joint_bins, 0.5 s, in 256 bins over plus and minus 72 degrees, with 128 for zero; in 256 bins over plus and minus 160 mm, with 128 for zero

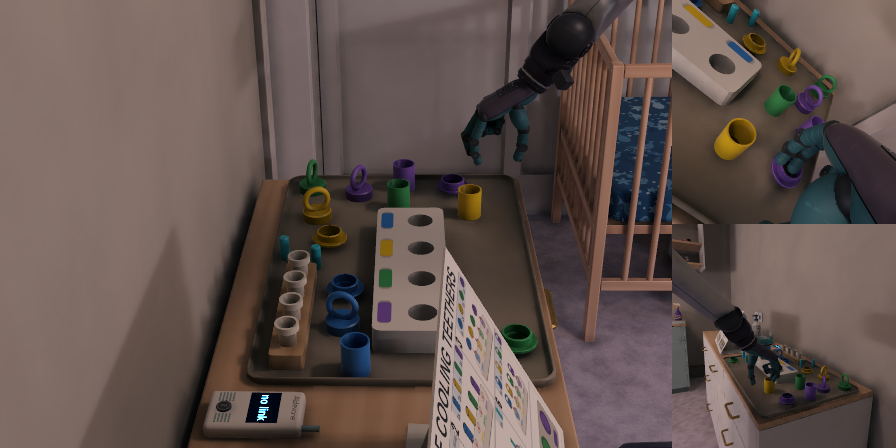R joints 93 80 53 118 42 -24 -122, 409 -212 92, 0 0 -100, 100 0 0, 55, tips 15 12 124, 24 82 125, 6 82 125, -10 40 66, -21 39 60. Torso joints 893. Base. Camera 665 1368 839, 2 -87 -48, -100 0 -4

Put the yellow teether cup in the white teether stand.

112 138 136 125 126 110 136 146 128 128 128 128 128 128 128 128 128 128 128 128 128 128 128 127 128 128 128
